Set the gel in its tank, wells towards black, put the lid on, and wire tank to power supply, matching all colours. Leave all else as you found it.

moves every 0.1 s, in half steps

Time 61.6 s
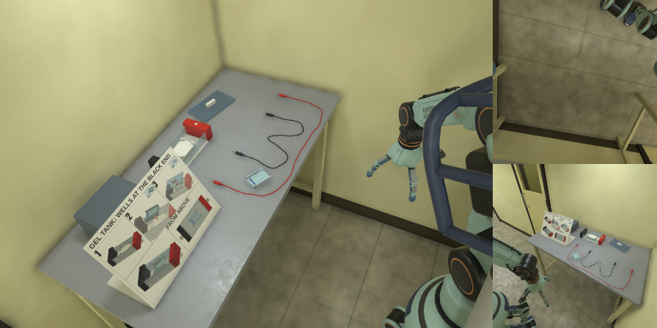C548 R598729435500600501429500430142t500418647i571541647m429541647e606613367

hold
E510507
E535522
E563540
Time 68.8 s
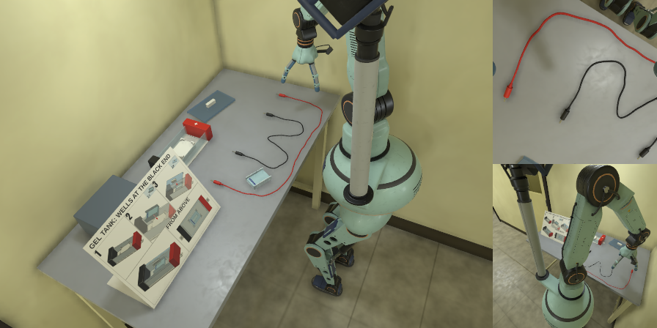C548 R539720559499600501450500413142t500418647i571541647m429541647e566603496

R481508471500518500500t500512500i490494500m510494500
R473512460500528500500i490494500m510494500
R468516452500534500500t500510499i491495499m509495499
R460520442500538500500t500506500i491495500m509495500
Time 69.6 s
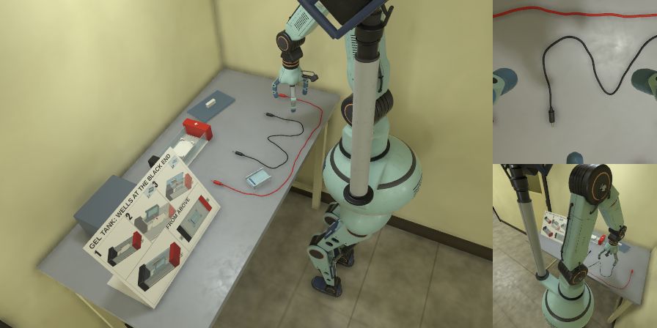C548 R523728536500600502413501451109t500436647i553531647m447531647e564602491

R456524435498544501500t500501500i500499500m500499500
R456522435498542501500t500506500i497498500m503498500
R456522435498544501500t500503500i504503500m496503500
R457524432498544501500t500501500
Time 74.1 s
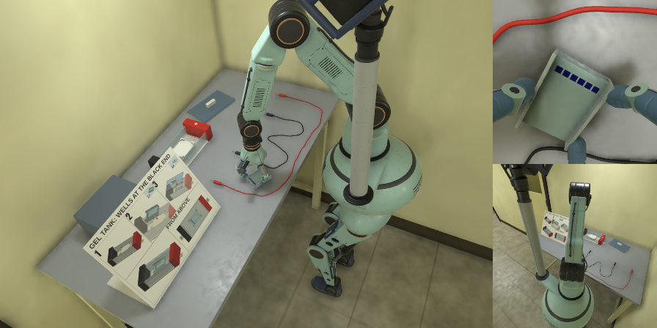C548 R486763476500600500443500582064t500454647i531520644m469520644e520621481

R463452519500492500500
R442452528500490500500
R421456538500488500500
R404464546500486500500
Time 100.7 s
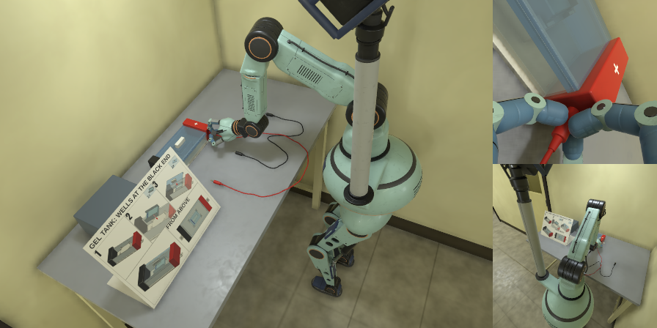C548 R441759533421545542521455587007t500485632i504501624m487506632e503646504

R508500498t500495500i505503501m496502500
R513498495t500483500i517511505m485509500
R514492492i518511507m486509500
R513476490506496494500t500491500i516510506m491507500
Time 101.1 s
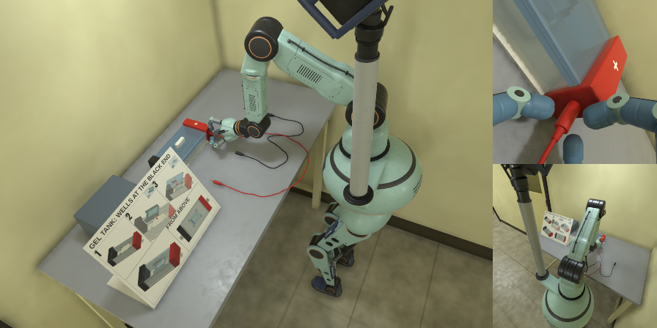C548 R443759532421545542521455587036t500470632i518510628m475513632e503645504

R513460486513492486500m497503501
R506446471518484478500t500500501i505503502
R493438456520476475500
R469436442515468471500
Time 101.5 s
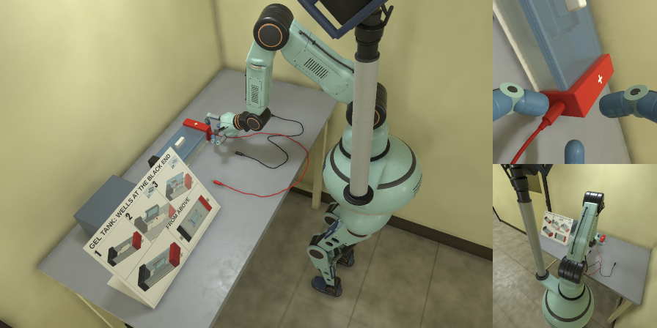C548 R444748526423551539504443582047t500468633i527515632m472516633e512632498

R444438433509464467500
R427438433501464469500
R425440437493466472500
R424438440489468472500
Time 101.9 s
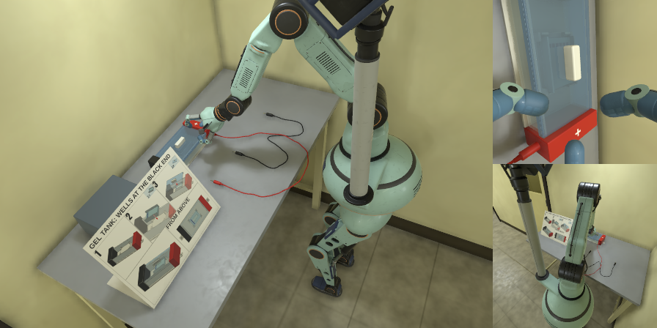C548 R430735511429567521469444577048t500468633i527516632m472516633e522621491

R430436441487472473500
R434434441487476473500
R440432440490480474500
R446428434490482474500
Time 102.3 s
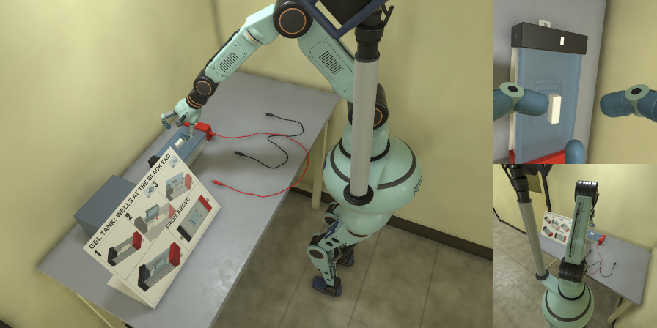C548 R416721497442581502445459573048t500468633i527516632m472516633e523620488

R452428433491482473500
R458424427493482472500
R467428422496486472500
R478436413499486473500
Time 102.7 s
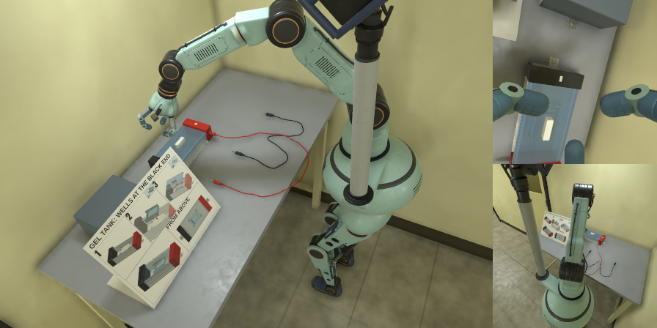C548 R408705481460591492430475567048t500468633i527516632m472516633e516624484

R487442404503484473500
R498462400507484475500
R504482399508484477500
R507498411508486482500
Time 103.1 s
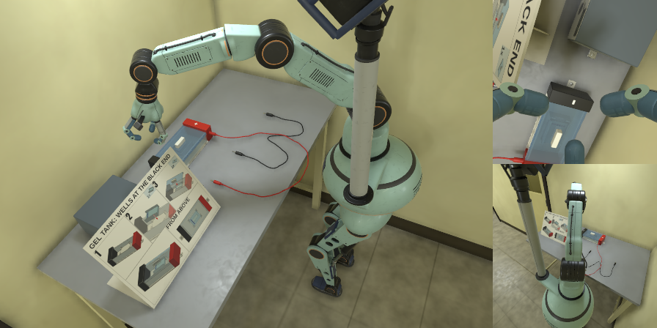C548 R408696459479597493419487557048t500468633i527516632m472516633e507634474

R507506423508488486500
R505508440508490491500
R504508454507490492500
R502506476
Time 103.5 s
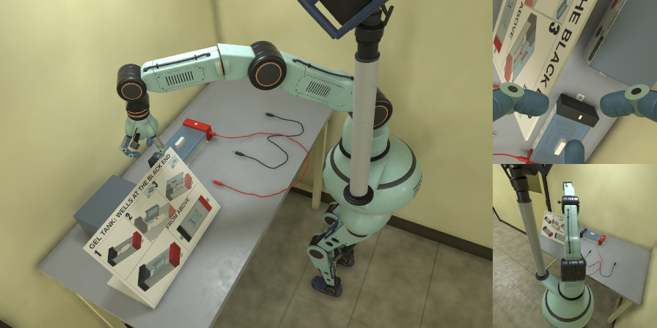C548 R409697445488599497413491549048t500468633i527516632m472516633e501643465

hold
hold
hold
hold
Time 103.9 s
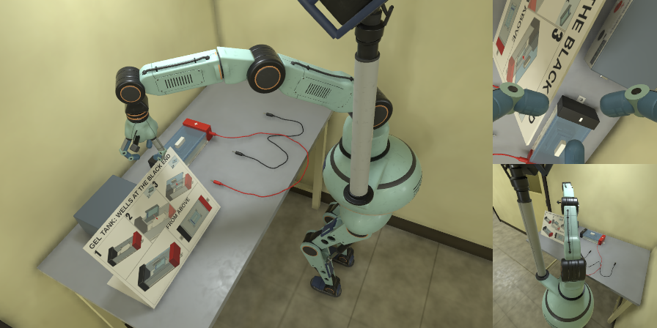C548 R409697444488599497413491548048t500468633i527516632m472516633e501644464

B500502500
R500500500 B501507501
B502515502
B502522503
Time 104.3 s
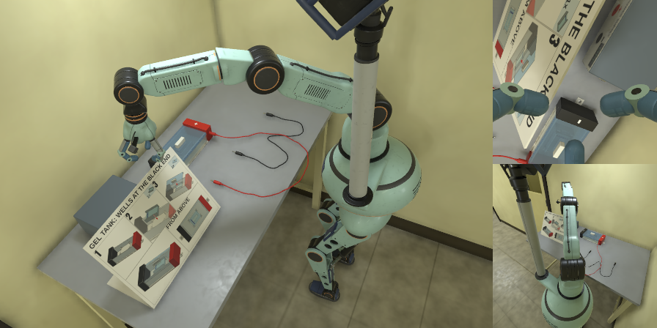C548 R408697442488599497413491548048t500468633i527516632m472516633e499644462

B503528503
B503530504
B503532504
B503530504
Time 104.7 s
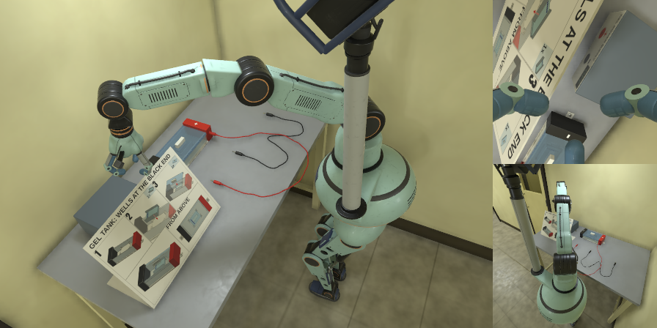C548 R401697429488599497412491547048t500468633i527516632m472516633e492644450

B503527503
B503522503
B502516502
B501508501
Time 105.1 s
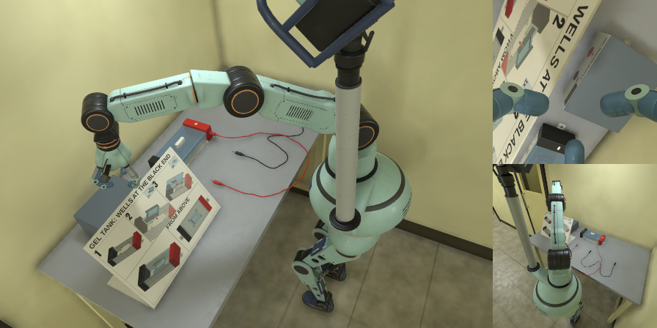C548 R395698418489599497412491546048t500468633i527516632m472516633e486644441

hold
hold
hold
hold
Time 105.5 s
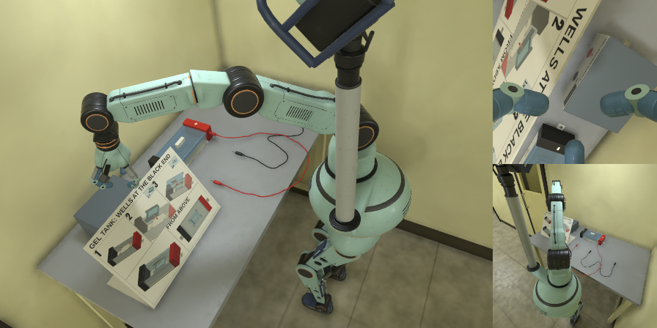C548 R395697419488599497412491546048t500468633i527516632m472516633e486644441

hold
hold
hold
R507512492501500497500t500505500i496498501m504498500
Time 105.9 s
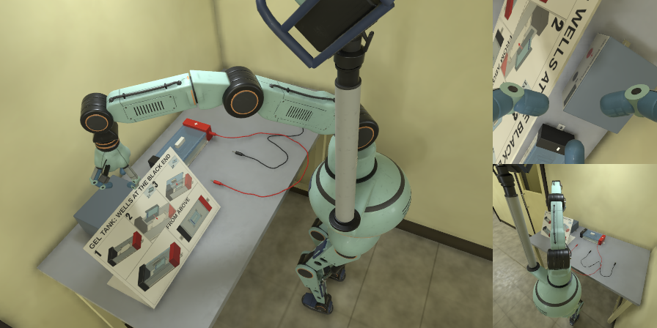C548 R395697418488599497412491546048t500468633i527516632m472516633e486644441

R514526483
R517538484502500495500i496498500m505497500
R516544491502500492500t500506500i495497500m505497500
R514546492501500490500t500506500i495497500m505497500
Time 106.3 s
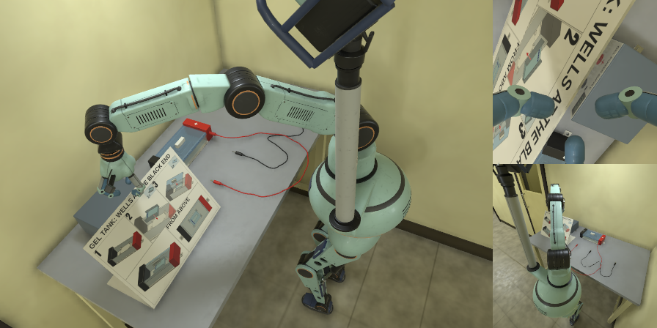C548 R398705416493600498412494546036t500474633i523513633m478513633e486644439

R516540491501498490500i495497500m505497500
R518530491502498492500t500503500i495497500m505497500
R514518492501500493500t500503500i495497500m505497500
R507508496t500503500i495497500m505497500
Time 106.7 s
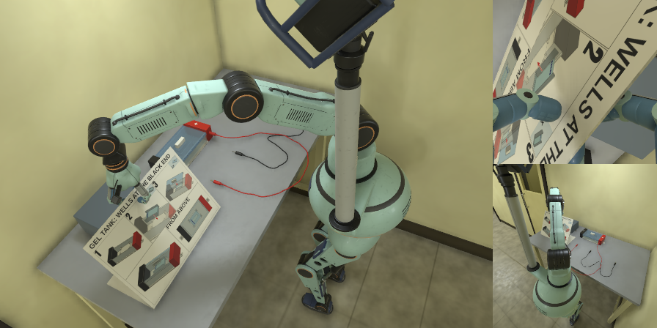C548 R402712414499600499411500546023t500479633i517510633m483509633e485646438

Rt500504499i495497499m505497499
R502500499502500499500t500504499i495497499m505497499
Rt500504500i495497500m505497500
Rt500504500i496497500m505497500
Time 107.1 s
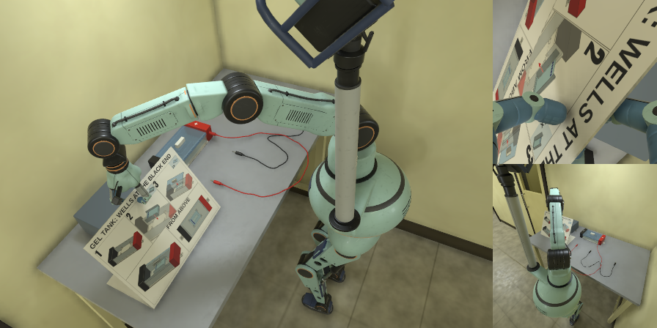C548 R402712414500600500411500546012t500484632i511506633m489506633e485646438

Rt500504500i495497500m505497500
Rt500499500i495497499m505497499
Rt500499500i495497499m506496499
Rt500503499i497498497m503497497
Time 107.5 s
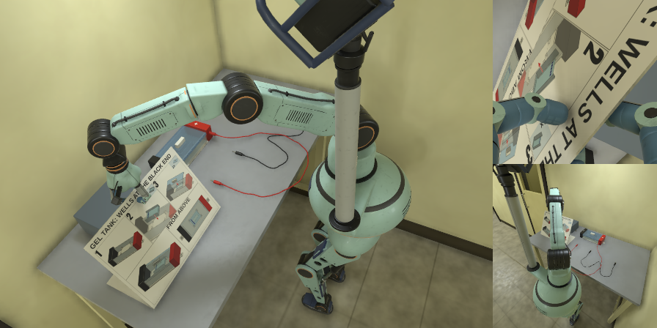C548 R402712414500600500411500546006t500484633i507505634m493505634e485646438

Rt500506497i496497495m505497495
hold
hold
Rt500504498
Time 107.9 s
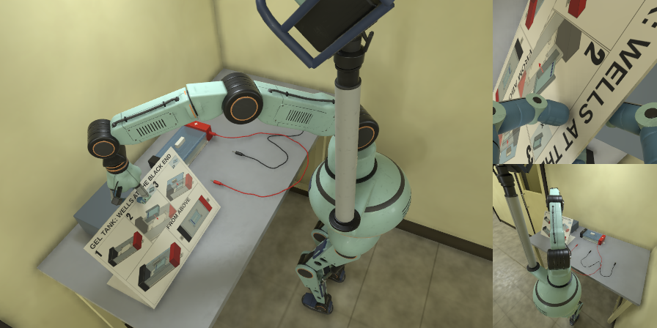C548 R402712413500600500411500546005t500486633i507505633m494505633e485646438

Rm504496496
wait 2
R507494496
R516488491
R528482485
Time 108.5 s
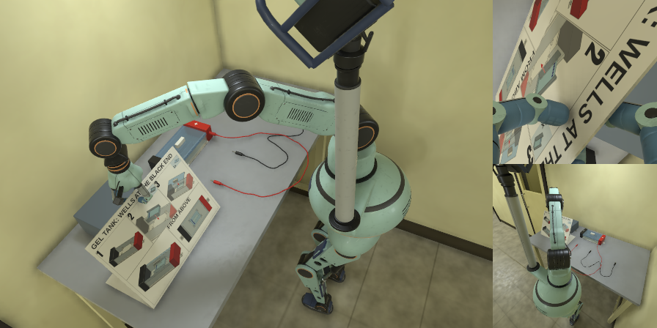C548 R404711412500600500411500546004t500486633i507505632m494505633e486644437

R538476482
R541474480
R541478480
R537480480t500505498i495497497m505497496
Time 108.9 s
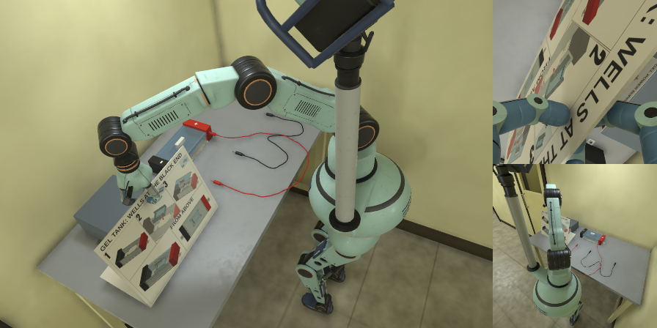C548 R413706408500600500411500546003t500487632i507504632m494504632e493635437

R532480483t500505497i494497496
R525474487t500505497i493496496m506496495
R517472493t500506496i493496495m507496494
R513480507500498500500i492496495m508495494
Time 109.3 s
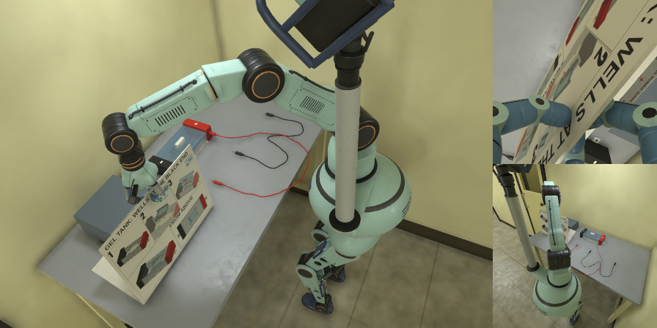C548 R418701406500600500411500545001t500488632i506503632m494503632e498630437

R510484522t500507496i492495494m509495493
R511486533499498498500i491495494
R513484541499496498500t500508495i490494493m510494492
R515482549500494500500i490494492m511494491
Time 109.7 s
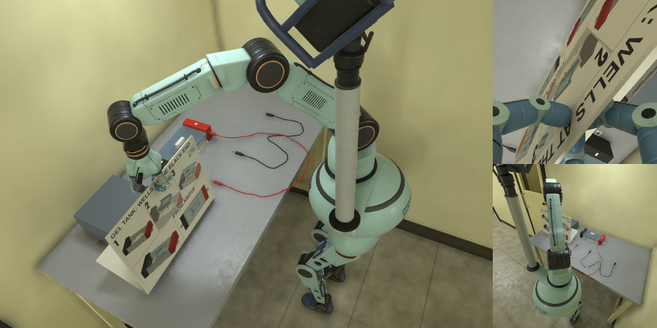C548 R421698413500600499410500543001t500488633i505503632m494503632e501626441

R516482555
R520480562500496500500
R521480573500494500500
R524480582
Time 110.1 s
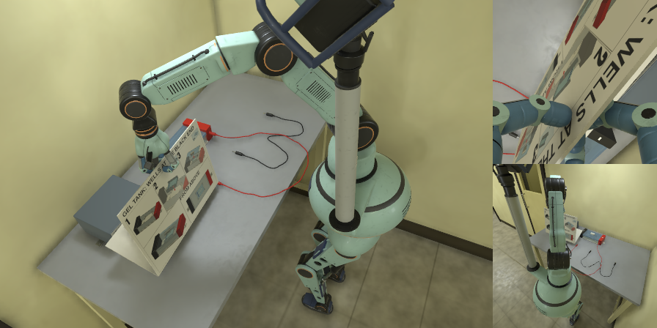C548 R425695428500600499408500540001t500488633i505503632m494503632e507619448

R527480588502496499500
R529480591502496499500
R527482592502496499500
R528482594
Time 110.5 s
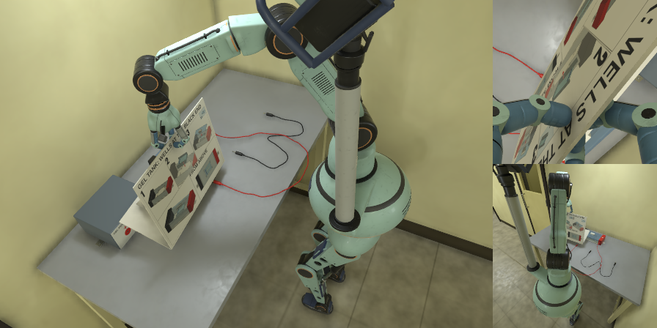C548 R431691448500600500407500537001t500488633i505503632m494503632e515614456

R529484596499498498500
R529488596
R527490592
R527490592
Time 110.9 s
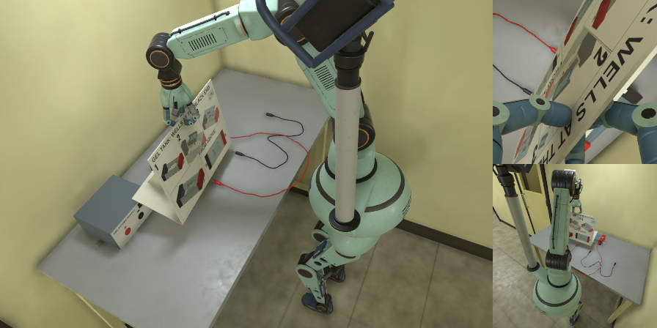C548 R437688469500600499407501536001t500488633i505503632m494503632e521610463

R528492590
R528494590
R528494590
R530494593502502499500
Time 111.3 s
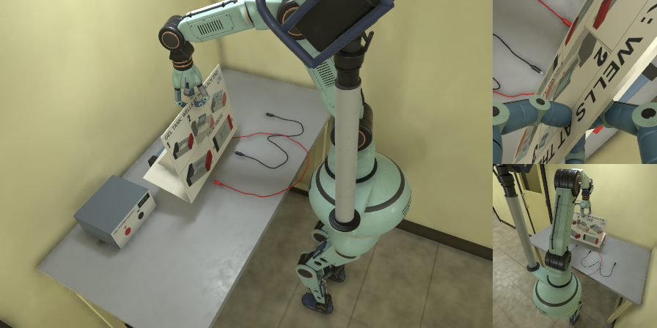C548 R443687487500600499407501536001t500488633i505503632m494503632e525609468

R528494590
R517496557
R505498518
hold
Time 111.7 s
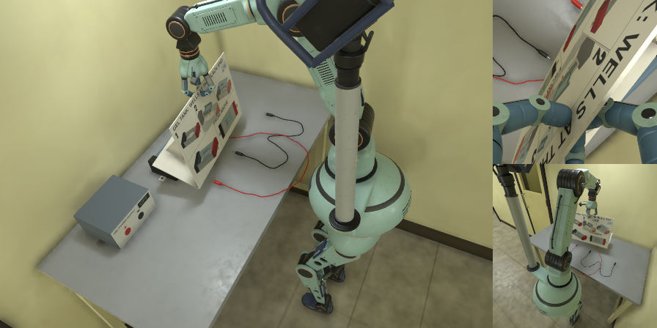C548 R447687500500600499407501537001t500488633i505503632m494503632e526609471

hold
hold
hold
R514498538501502502500
